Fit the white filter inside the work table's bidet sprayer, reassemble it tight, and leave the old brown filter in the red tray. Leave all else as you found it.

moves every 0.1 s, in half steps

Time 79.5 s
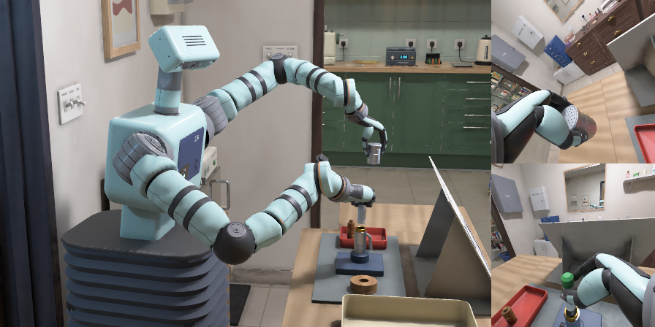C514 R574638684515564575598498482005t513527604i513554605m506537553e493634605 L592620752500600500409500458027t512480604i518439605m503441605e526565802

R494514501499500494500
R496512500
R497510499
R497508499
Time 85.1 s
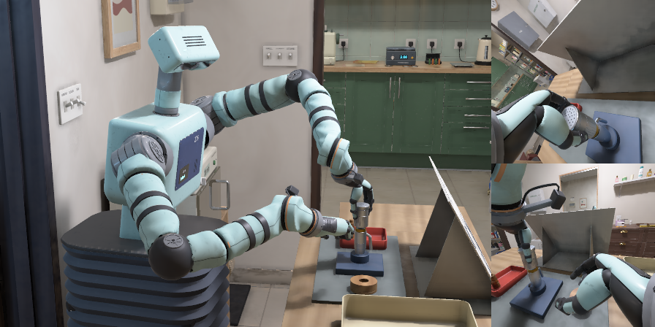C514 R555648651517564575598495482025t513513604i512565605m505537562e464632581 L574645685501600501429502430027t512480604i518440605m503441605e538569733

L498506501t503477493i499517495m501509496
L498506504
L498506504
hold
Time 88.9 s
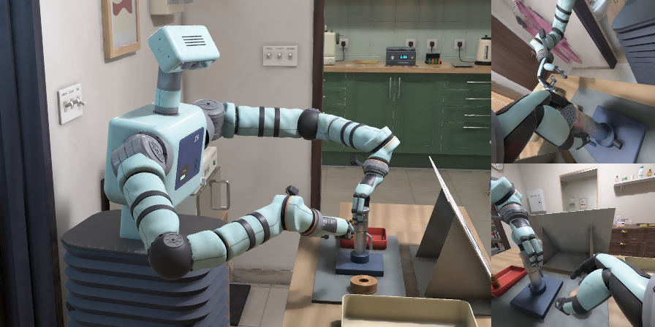C514 R555648651517564575598495482025t513513604i512565605m505537562e464632581 L575648685500600501546500589035t513484604i518435605m504437604e547601763

L498496501499462498500t500503500m500498500
L499496503500440500500i500501500
L498496504500422500500t500501500i500501500m500500501e493464549
L497496502499412498500
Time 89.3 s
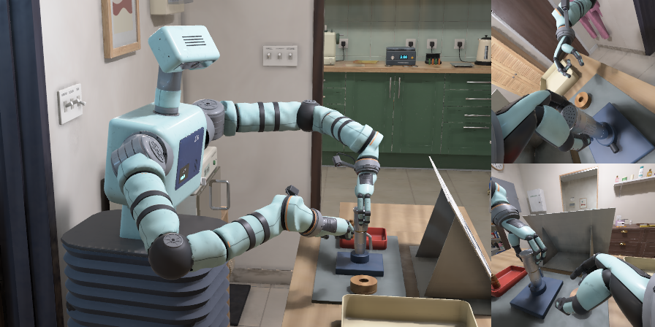C514 R555648652517564575598495482025t513513604i512565605m505537562e464632581 L575647685500600501498499600038t513487604i518435605m504436605e546597772

L497496502499408498500
L496496500499408498500
L496496500498408501500
L498496501500406500500
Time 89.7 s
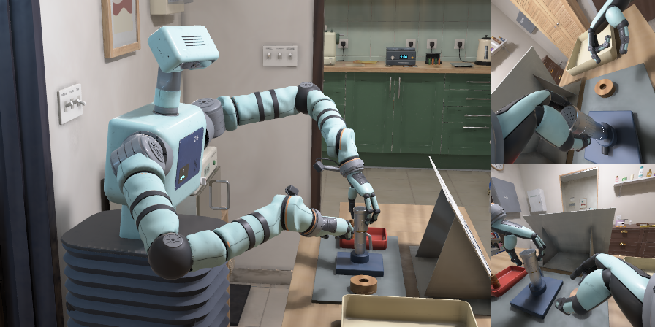C514 R555648652517564575598495482025t513513604i512565605m505537562e464632581 L574647685499600501435499576038t513487604i518435605m504436605e545584774

L500496500501406497500
L500494500501406497500
L497494499501406497500
L498496501501406497500
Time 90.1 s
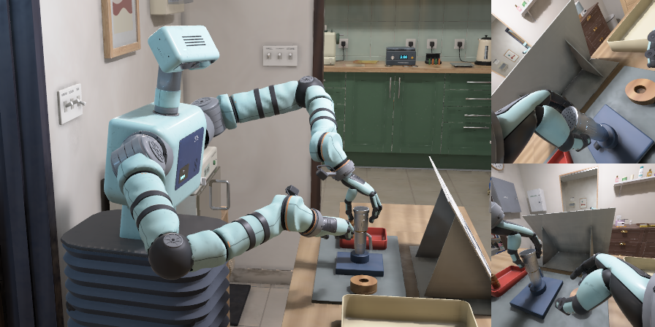C514 R555648652517564575598495482025t513513604i512565605m505537562e464632581 L574647685499600499401500515038t513487604i518435605m504436605e545578761

L498496501502404499500e487470404
L498496501503406501500
L498494501504416500500t500499500
L498494501503428498500
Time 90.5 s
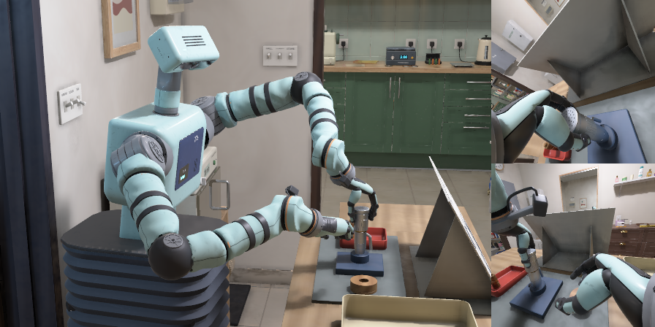C514 R555648651517564575598495482025t513513604i512565605m505537562e464632581 L575647685500600500413500451038t513486604i518435605m504436605e542572742

L497494502502446499500
L497496502500464500500
L497496502500480500500
hold
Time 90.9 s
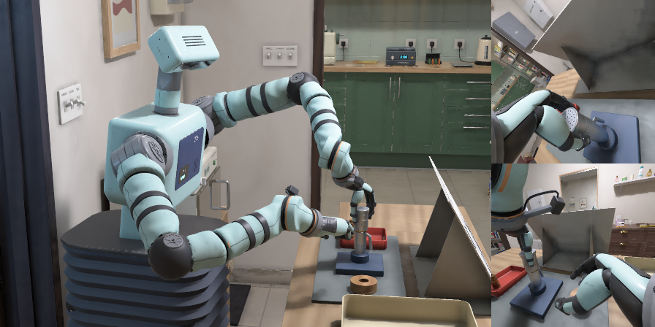C514 R555648651517564575598495482025t513513604i512565605m505537562e464632581 L574647685500600500427500431038t513486604i518435605m504436605e539571734

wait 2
L499498503t500495500i500505500m500505500
L499498503500502500500
Li500505500m500505500
L499498503500504500500t500501500i500505500m500505500
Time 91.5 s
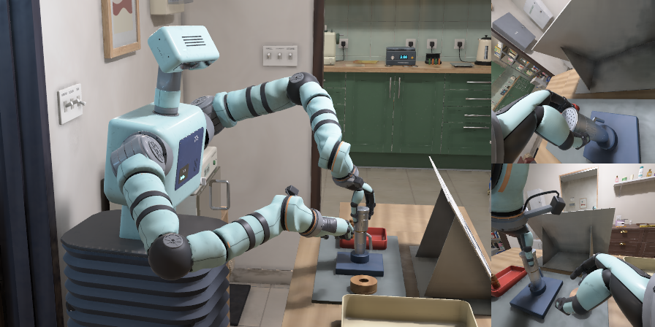C514 R555648651517564575598495482025t513513604i512565605m505537562e464632581 L574647684500600500427500432032t513484605i518439605m504440606e539571734

L499498503500514500500t500499500i500501500m500501500
L499498503500528500500t500492499i500504499m500502499
L498498501500548500500t501484497i500507498m500503498
L497498502500568500500t500480495i500510497m500505498
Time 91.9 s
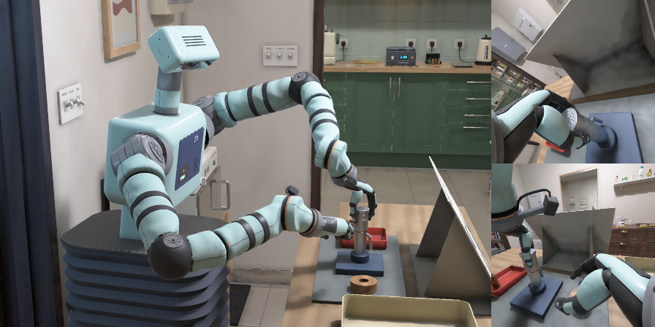C514 R555648651517564575598495482025t513513604i512565605m505537562e464632581 L575647684500600501414500450030t514483605i518441605m503441605e541571739

L498498504500580500500m500506498
L498498504500588500500i499511497m500507498
L499496506498592501500
L499496506499592503500
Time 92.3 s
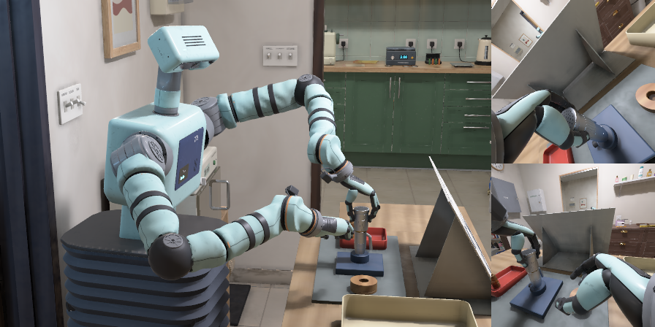C514 R555648651517564575598495482025t513513604i512565605m505537562e464632581 L574647684500600501401500512028t514482604i518441605m503441605e545576757

L499498506500592500500
L499498506498592501500
L499498506498592501500
L500498507498592501500
